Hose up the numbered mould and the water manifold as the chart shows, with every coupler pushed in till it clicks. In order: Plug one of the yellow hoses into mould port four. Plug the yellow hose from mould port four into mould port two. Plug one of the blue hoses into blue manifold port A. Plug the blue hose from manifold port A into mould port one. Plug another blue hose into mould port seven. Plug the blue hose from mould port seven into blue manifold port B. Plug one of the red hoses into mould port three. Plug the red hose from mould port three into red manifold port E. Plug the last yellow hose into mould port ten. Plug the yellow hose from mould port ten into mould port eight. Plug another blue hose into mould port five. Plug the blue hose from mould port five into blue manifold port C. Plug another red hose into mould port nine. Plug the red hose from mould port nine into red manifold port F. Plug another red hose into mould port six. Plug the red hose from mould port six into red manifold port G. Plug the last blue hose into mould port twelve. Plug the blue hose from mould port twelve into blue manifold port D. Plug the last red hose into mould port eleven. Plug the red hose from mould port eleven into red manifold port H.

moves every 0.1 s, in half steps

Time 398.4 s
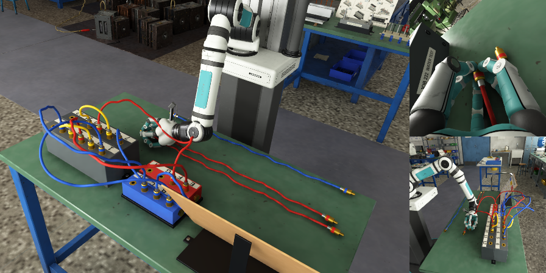C536 R457695524420537547532593481015t500486645i513496646m510513645r490513645l487496646e524580541

R500496503496502499500
R500474503479506495500
R499450504462508492500
R491436508451512487500
R481436510447516482500
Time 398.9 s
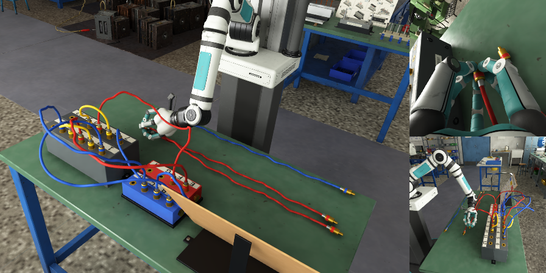C536 R457687525425553540535583457015t500486645i513496646m510513645r490513645l487496646e525565550

R467442512447522479500
R454450516448524478500
R443458522449526474500
R436464526452530471500
R429466524454534470500
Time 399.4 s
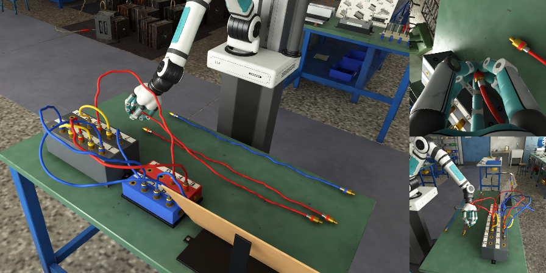C536 R445675528448582522534544417015t500486645i513496646m510513645r490513645l487496646e519547572

R429466524454536470500i484504490
R427468526455536471500
R429468527457538470500
R430470526457540467500
R430470523457540467500
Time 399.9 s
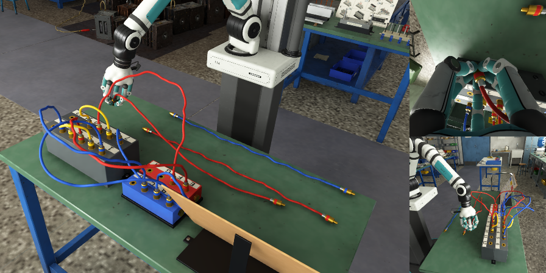C536 R426667534478597498506499400015t500486645i513496646m510513645r490513645l487496646e509546586

R428470520458542468500
R425472512459540470500i484505490m491491494r508491494
R421478488465532475500i485505491m492490493r508490493l515505491
R423486463472524483500
R436494445483512494500
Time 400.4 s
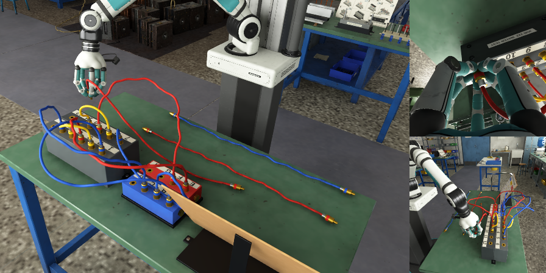C536 R405660532496595469471469409015t500486645i513496646m511513645r490513645l487496646e493556591

R449500436490504504500
R454502430493502510500
R454502430493500510500
R453502429493500510500
R453504431494500508500
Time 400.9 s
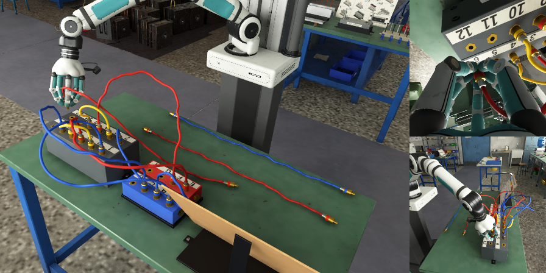C536 R390660513490592463471462412015t500486645i513496646m511513645r490513645l487496646e484571582

R458502440
R468502450497500503500
R483500471
hold
R506498503499502501500
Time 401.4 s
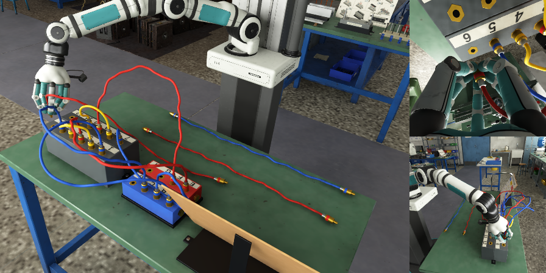C536 R382661502488592461472460413016t500486645i513496646m511513645r490513645l487496646e479586577

hold
hold
hold
hold
R506496503
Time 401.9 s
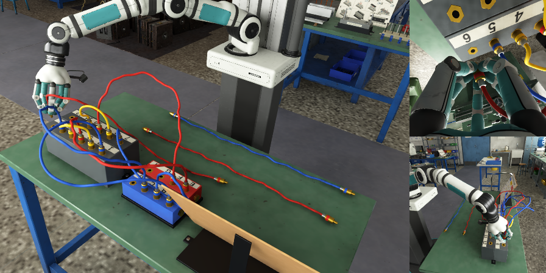C536 R382661502488591461472459413016t500486645i513496646m511513645r490513645l487496646e479586577

R508496503
hold
hold
hold
hold
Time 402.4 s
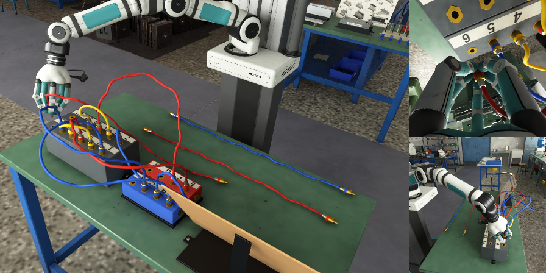C536 R383661502488591461472459413016t500486645i513496646m511513645r490513645l487496646e480585577

hold
hold
hold
hold
hold
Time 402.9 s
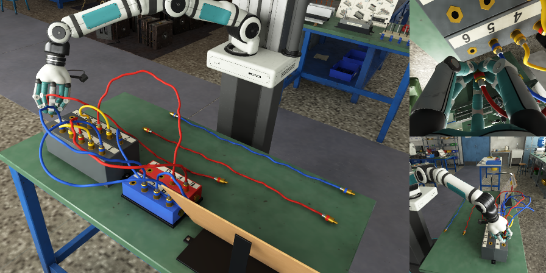C536 R383661502488591461472459413016t500486645i513496646m511513645r490513645l487496646e480585577

R504512501499500499500
R504524501497500497500
R504530501497500497500
R506528503496500499500
R506522503
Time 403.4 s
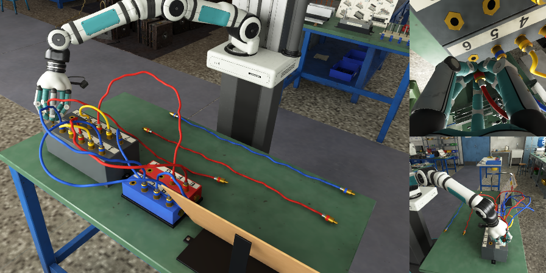C536 R383667501490591459471458414016t500486645i513496646m511513645r490513645l487496646e478588577

R506516503
R504512504
R504510504
R506510503
R506510503
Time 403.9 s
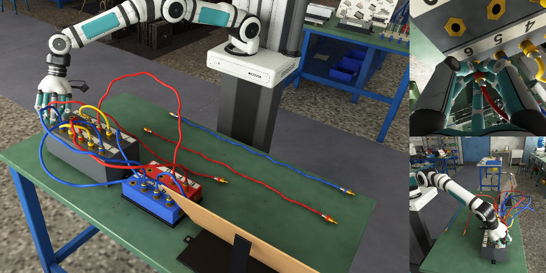C536 R383671501489590459471457414015t500486645i513496646m511513645r490513645l487496646e478590576

hold
hold
R506504503
hold
Rt500510494i481506488m489487490r510486490l519506488
Rt500519488i470509477m482477480r517477480l530509477
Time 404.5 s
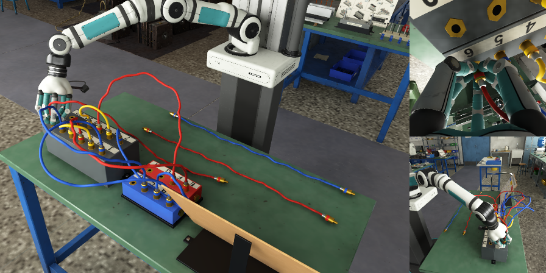C536 R383671501489590459471457414015t500486645i513496646m510513645r490513645l487496646e478590576

R504506504t500524482i463511467m478471471r521471471l537511467
R504510501
R504514501r521471471l536511467
R504516501t500523483i464511467
R504516501
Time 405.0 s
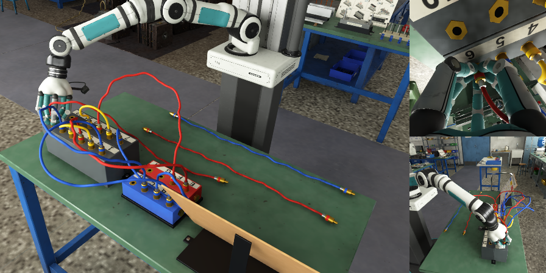C536 R382672501489590459471457414013t500488644i513497646m510512645r491513645l488497645e477591576

R504516501
hold
hold
R504506501
R504500501
R504498501
